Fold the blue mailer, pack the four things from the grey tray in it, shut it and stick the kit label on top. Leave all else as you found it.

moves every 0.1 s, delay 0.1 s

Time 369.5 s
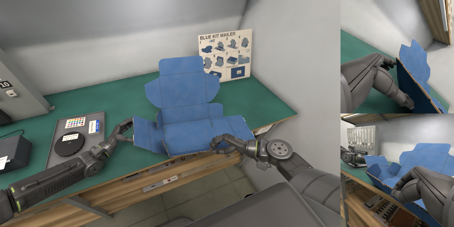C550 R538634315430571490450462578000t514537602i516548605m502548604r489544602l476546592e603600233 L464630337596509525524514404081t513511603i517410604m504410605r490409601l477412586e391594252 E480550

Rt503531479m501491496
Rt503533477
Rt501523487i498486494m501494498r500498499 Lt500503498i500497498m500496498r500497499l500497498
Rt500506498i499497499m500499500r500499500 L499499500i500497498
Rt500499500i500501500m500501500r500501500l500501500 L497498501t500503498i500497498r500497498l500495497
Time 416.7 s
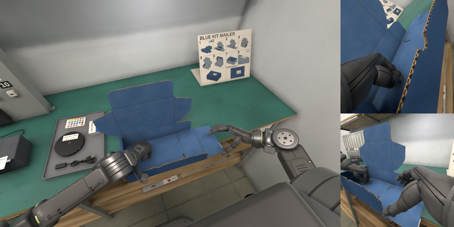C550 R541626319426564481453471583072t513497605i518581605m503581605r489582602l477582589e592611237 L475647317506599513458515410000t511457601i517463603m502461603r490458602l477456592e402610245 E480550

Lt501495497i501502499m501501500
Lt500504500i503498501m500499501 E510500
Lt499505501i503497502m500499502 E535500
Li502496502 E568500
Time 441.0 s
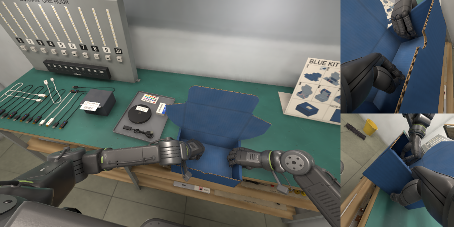C550 R560646306491598519407485534007t512531603i520549604m504551605r489552601l477559592e606604222 L524647315512599509417515446000t511462599i520462604m503461603r490458603l477456592e425610293 E512550

Rt502508497
Rt503509497r501498499
R501508500499499501500t503510497 L499506499
R501505500499495501500t503510496 L499495498
R501501500499490501500t503511496 L498482497t496505501
R500495500500484500500 L498470497t496507501i502494502m499495502r500498500l500498500
R499490500500480500500t503511495l501500500 L497462498t497509502i500492502m499493501r499492501l500495500
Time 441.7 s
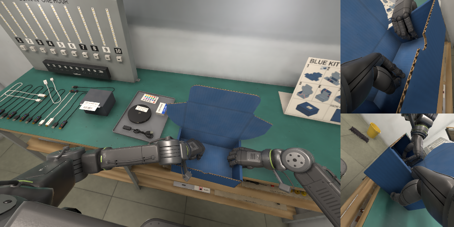C550 R560645305489598517405485527006t513532603i520550605m503551605r490552601l478559592e606604222 L523644314511599508417514446000t509465599i522457606m502458606r490458603l477456592e424610292 E512550

R499485500501477501500i500498499l500501500e505491523 L496461498t500511502i499488502m500490500r499490500l500491500
R499483499500477501500l500499500e508487525 L495463498t502506502i498493501r500497499l500495500
R499485499500481501500t501510496r499499500l499498500e508486522 L494464500t503508502i499492500m501491500r500494499l499491500
R500489499500486500500t499500500i497500500r499502501e506489518 L493468500t502502502i499494500m501496500r500496500l500496500
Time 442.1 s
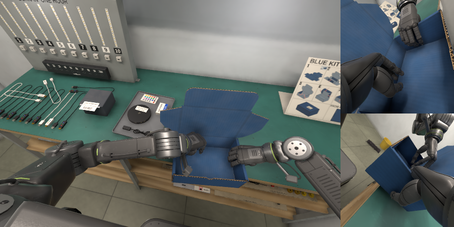C550 R559641305485598515401485503006t514533602i520551605m503552605r490552601l478558592e608602229 L522632314511599508417514446014t509475602i521450608m502448606r489450602l477448592e423607296 E512550

R500493499500492500500t499501500i497498500l499493500 L491473502t502506502i499489500m501493500r500491500l500492500
Rt499505499i498495499m500498499r500501501l500492500 L488479502500499500500t501499501i499494500m501500500r500498500l500498500
Rt500507498m500498499e502497504 L483486503499497501500t501504500i499492498m500495499r500494500l500495500
Rt500510497 L480491504499495501500t501499500i499496498m500500499r501500500l500499500
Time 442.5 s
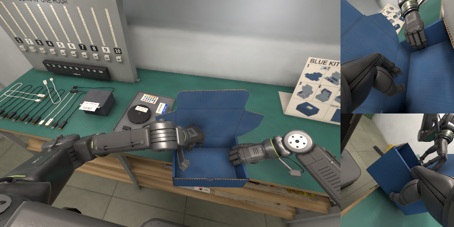C550 R559639305484598513401485494007t514531603i518551605m503551604r489553602l477551592e609599233 L519623314511599508417514445023t511479604i519444608m503443606r489443602l477442592e422603298 E512550

Rm500498500r500498500l500498500e504494503 L477497505499494501500t501505500i499494497m500495499r500494500l500494500
R499500501 L475500506499494501500t501501500i499499498m500499500r500499500l500497500
R500500505500499501500e503493508 L474502506499494501500t501506501i499495499m501494500r500494500l500492499
R501500511t499509497r500498500e501494514 L473502506499494501500t501503501i500497500m501497500l500496500
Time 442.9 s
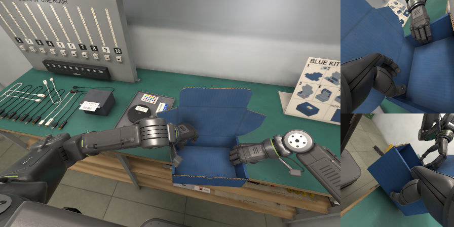C550 R559639305484598513401485494006t514532603i518551605m503550605r489551602l477549592e611597233 L512622316510599508421512440030t512482604i518440605m503439605r489439602l477437592e417601298 E512550

R503499519501498501500e500493521 L473503506499494501500t501508501i500491500m500492500r500491500l500494500
R504499524501498500500e498494526 L473503506500494501500t501503500i500497500m500497500r500497500l500499500
R505499528501498500500e497493529 L474503506500494501500t500507500i500493500m500493500r500494500l500494500
R506499529500498500500i500496499r500498499e496492530 L474503506500494501500t500502500i500498500m500498500r500498500l500498500
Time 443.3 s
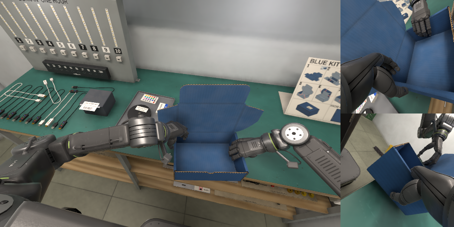C550 R560639311483598513402484492006t514532603i518551605m503550605r489550602l477549592e611595239 L503623319508599507425511435043t513488605i518433605m503433605r489432602l477431592e409599295 E512550

R506498529e495491531 L474503506499494501500t500507500i500493500m500493500r500493500l500494500
R506498528501498500500e494491529 L474503506499494501500t500503500i500498500m500498500r500497500l500498500
R505499523e494492525 L474502506499494501500t500507500i500493500m500493500r500493500l500496499
R503499517501499500500e495493519 L477502505499494501500t500511500i500489500m500489500r500490500l500492497
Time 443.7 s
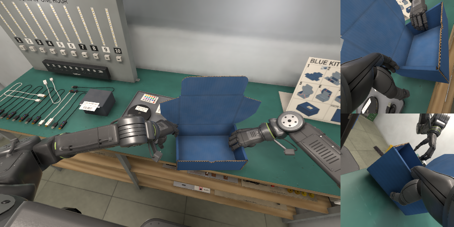C550 R563639321483598512402484489006t514532603i518550605m503550605r489549602l477549592e610592248 L495624321507600507430510430054t513494605i518427605m503427605r489427602l477425592e402596292 E512550

R502499510t499510496r501500500l499499500 L485501503t500512500i500488500m500488500r500489500l500490496
L492501501500498501500r500492500
L497500500
hold
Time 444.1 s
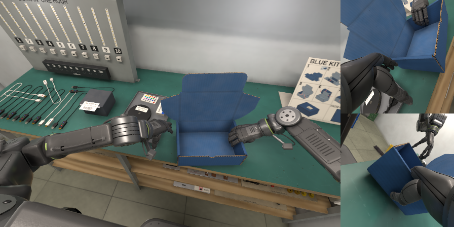C550 R564639325483598512402484489006t514532603i518550605m503550605r490549602l476549592e609591253 L490625322506600507433509427079t512506605i518414605m503415605r489415603l477416588e398593289 E512550

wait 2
Rm500498499r499500500l501498499
R499499498
R500499497
hold
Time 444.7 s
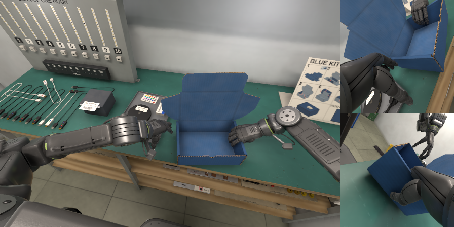C550 R564639325483598512402484489005t514532603i518550605m503550604r489549602l477548592e609591253 L490625322505600507433509427079t512506604i518415605m503415605r489414603l477415588e398593289 E512550

hold
R499499499r500499500l500499500
hold
hold
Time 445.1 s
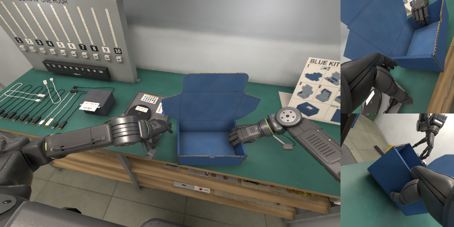C550 R564639324483598512402484489005t514532603i518550605m503550604r489549602l476548592e609591253 L490625322505600507433509427079t512506604i518415605m503415605r489414603l477415588e398593289 E512550

B500498500
B500488500
B500475500
B500467500
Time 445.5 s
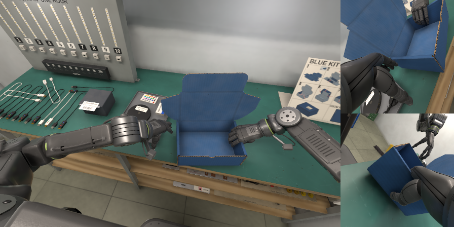C550 R564639324484598512402485489005t514532603i518550605m503550604r489549602l476548592e610591252 L491625322506600507433509427079t512506604i518415605m503415605r489414603l477415588e400593289 E512550

B500471500
B500483500
hold
hold
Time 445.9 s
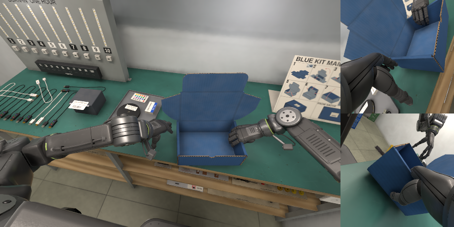C550 R562640325482598512402483489005t514532603i518550605m503550604r489549602l476548592e606591253 L489624322504600507433508427079t512506604i518415605m503415605r489414603l477415588e395593290 E512550

hold
hold
hold
hold
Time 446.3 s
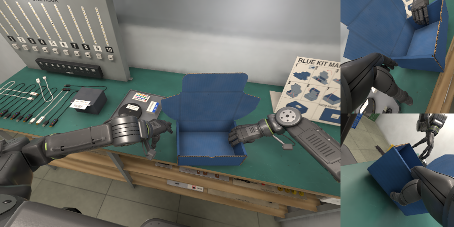C550 R564639324483598512402485489005t514532603i518550605m503550604r489549602l476548592e610591252 L491625322506600507433509427079t512506604i518415605m503415605r489414603l477415588e399593289 E512550

hold
hold
Rt499511496m500499500
hold
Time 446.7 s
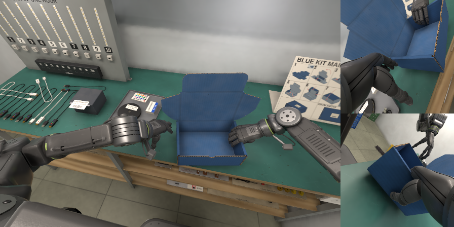C550 R564639324483598512402484489005t514532603i518550605m503550604r489549602l476548592e609591253 L490625322505600507433509427079t512506604i518415605m503415605r489414603l477415588e398593289 E512550

hold
R499499500500503500500t499515494i500494498m500497499
R498499501500507500500t502527486i499487495m500493497r500497499
R497499502500511500500t505537474i498480491m501490495r501495498l501498499
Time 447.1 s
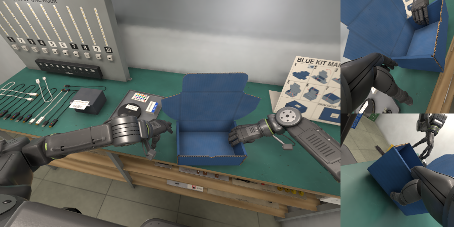C550 R563639324483598512402484489005t514532603i518550605m503550605r489549602l476548592e609591253 L490625322505600507433509427079t512506604i518415605m503415605r489414603l477415588e398593289 E512550

R497499503501513501500m501490495
R498499502501513501500t504536474i497479490m501489495
R498499502500510500500t502529482i497484493m500491496r500497499l500499500
R499499501500507500500t500511496i498494498m500497499r500499500
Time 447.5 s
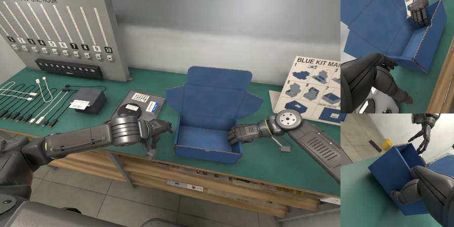C550 R563639325485598515401484502003t515534603i521551605m504549605r490548602l477548592e610591250 L490625322505600507433509427079t512506604i518415605m503415605r489414603l477415588e398593289 E512550

R499499500t500499500i499501500m500501500r500501500l500501500
Rt500499500i500501500m500502500r500501500
Rt500499500i500502500m500502500r500502500l500503500
Rt499499499i500503500m500503500r500503500l500503500
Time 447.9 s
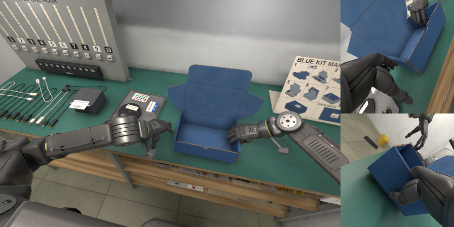C550 R563639326486598515402485508007t515531604i520552605m504550605r490549602l477549592e610591249 L490625322505600507433509427079t512506604i518415605m503415605r489414603l477415588e398593289 E512550

Rt499495500i500506500m500506500r500507500l499506500
Rt498490500i499509500m500507500r500509500l500509500
Rt498490501i498507500m500506500l500509500
Rt499494501i498502500r500504500
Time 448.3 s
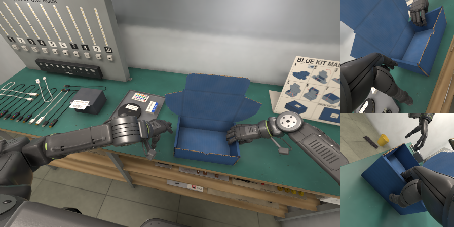C550 R563639326486598515402484508019t514526604i520558605m504556605r489556602l477556592e610591249 L490625322505600507433509427079t512506604i518415605m503415605r489414603l477415588e398593289 E512550

Rl500503500
Rr500501500
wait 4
R499497499
R499486499
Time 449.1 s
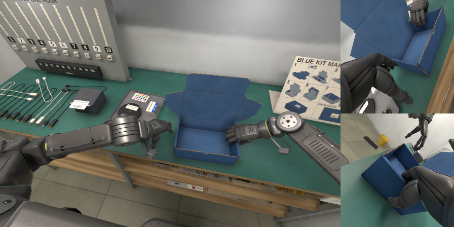C550 R563639326486598515402484508028t513519605i518560605m504559605r489560602l477562592e610591249 L490625322505600507433509427079t512506604i518415605m503415605r489414603l477415588e398593289 E512550

R500472499
R502458498499502501500
R506453496499505502500t500499500m500501500r500501500l500501500
R511461493497510505500
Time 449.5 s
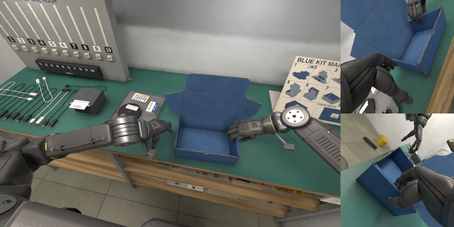C550 R563630326486598515402484510028t513519605i518560605m504559605r489560602l477562592e612589249 L490625322505600507433509427079t512506604i518415605m503415605r489414603l477415588e398593289 E512550

R517475489495515507500t500498500i500501500
R521486487494518509500
R523492486494520510500m500501500r500501500l500501500
R523494486494520510500i500501500
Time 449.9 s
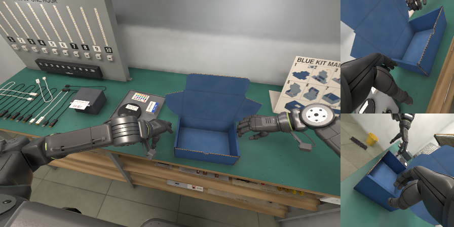C550 R568622322481597513406478526030t513518605i518561605m504560605r489561602l477563592e616584243 L490625322505600507433509427079t512506604i518415605m503415605r489414603l477415588e398593289 E512550

R523495486494521510500t500499500i500501500m500501500r500501500l500501500e513484470
R523495486493521510500
R523495486493521510500t500499500i500501500m500501500r500501500l500501500
R523495485493520510500
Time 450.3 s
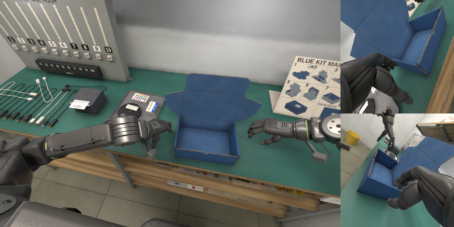C550 R575620318472595512418470549032t513517605i518562605m504561605r489562602l477564592e621579232 L490625322505600507433509427079t512506604i518415605m503415605r489414603l477415588e398593290 E512550

R522495485494520509500t500499500i500501500m500501500r500501500l500501500
R522495486494520509500
R522495486494520509500t500499500m500501500r500501500l500501500
R519495488495517508500
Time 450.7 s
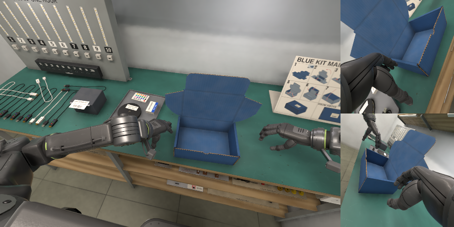C550 R583618314465593513435466569034t513516605i518563605m504562605r489563602l477565592e623572223 L490624322505600507433509427079t512506604i518415605m503415605r489414603l477415588e398593290 E512550

R515497490496514506500
R509498494
R504498497498504502500
R500499498
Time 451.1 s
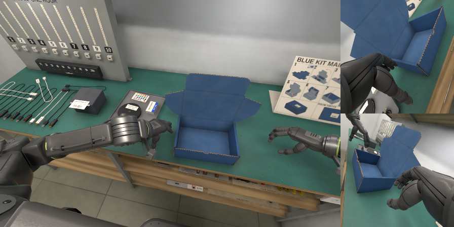C550 R587617311461591514449465579034t513516605i518563605m504563605r489564602l477565592e625566217 L490625322505600507433509427079t512506604i518415605m503415605r489414603l477415588e398593290 E512550

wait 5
R499499499
hold
hold
R499497499e500497500 L499497499e500497500
R499490499e500490500 L499491499e500491500
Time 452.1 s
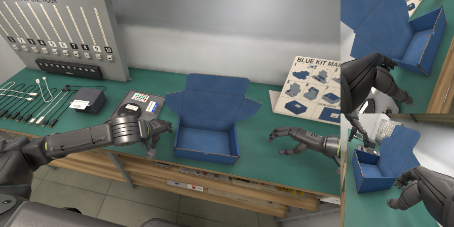C550 R587617311460591514449466579034t513516605i518563605m504563605r489564602l477565592e625565217 L490625322505600507433509427079t512506604i518415605m503415605r489414603l477415588e398593290 E512550

R499481499e500482500 L499481499e500482500
R499473499e500475500 L499473499e501475501
R499469499e500472500 L499469499e501472501
R499470499e500472500 L499471499e501472501
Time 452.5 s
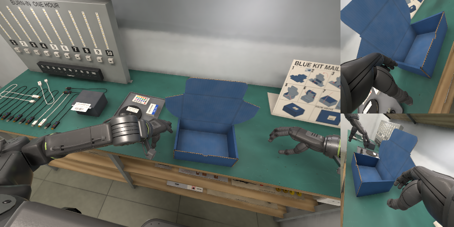C550 R587617311460591514449466579034t513516605i518563605m504563605r489564602l477565592e625566217 L490624322505600507433509427079t512506604i518415605m503415605r489414603l477415588e398594290 E512550

R499477499e500477500 L500477499e500475499
R499486499
hold
hold
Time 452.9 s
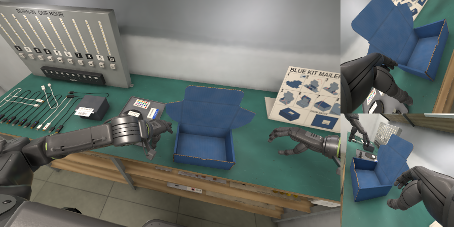C550 R587617311460591514449466579034t513516605i518563605m504563605r489564602l477565592e625565217 L490625322505600507433509427079t512506604i518415605m503415605r489414603l477415588e398594290 E512550

hold
R499513500501499500500 L489501505t500503499i500497499m500497500r500497500l499497499
R498526501501497500500 L480504510499499500500
R497536501500496499500 L471506514499499501500t500506498i500494498m500494499r500494498l500496498
R498535502500496499500 L468507516499499501500t500502500i500499500m500498500r500499500l500499499
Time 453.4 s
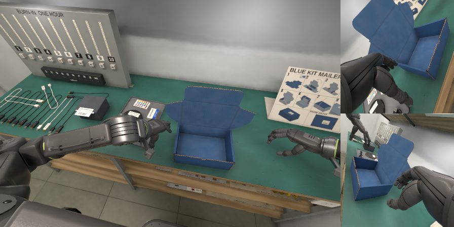C550 R587621311460591514448465578034t513516605i518563605m504563605r489564602l477565592e624568218 L488625324505600507433508427081t512508604i518413605m503413605r489412603l476414587e396592289 E512550

R498525501 L466508517499499501500t500506497i500495497m500494497r500495497l500495497
L465509517498499501500t500503499i500497499m500497499r500497499l500497498
L465508517t500508496i500491495m500492496r500492495l500494496
L465508517499499501500t500500499i500500499m500500501r500499500l500499499
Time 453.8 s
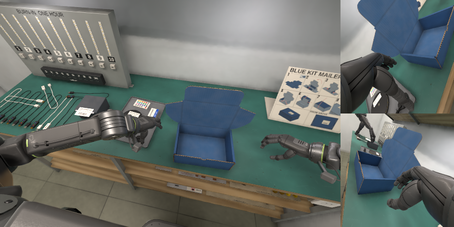C550 R587630312460591512446466576034t513516605i518563605m504563605r489564602l477565592e623575220 L478628329504600505433506426081t512514602i518408603m503407603r489407600l477410584e389586285 E512550

L466508517499499501500t500505497i500496497m500496497r500496497l500496497
L466508517499499501500t500500499i500501500m500502501r500502501l499500500
L466508519499499501500t500504497i500493495m500496497r500496497l500495496
L465509522499498502500t500502499i500494497m500499500r500499500l500498499
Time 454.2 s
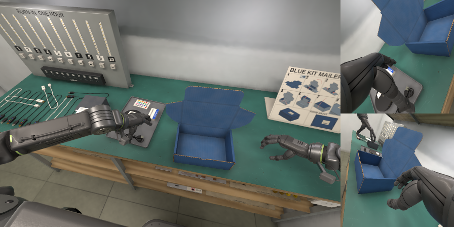C550 R587630312460591512445466576034t513516605i518563605m504563605r489564602l477565592e623575220 L467631335503600503434504425081t512518599i518407603m503404602r489403598l476407582e384579282 E512550

L465511529498498502500t500505496i500488492m500493495r500493496l500494495
L466513538t499503499i500495497m500499499r500499499l500499499
L472514548499499501500t499505497i500492494m500494496r500494496l499495495
L479515555t500509493i500490491m500490493r500492494l499495494
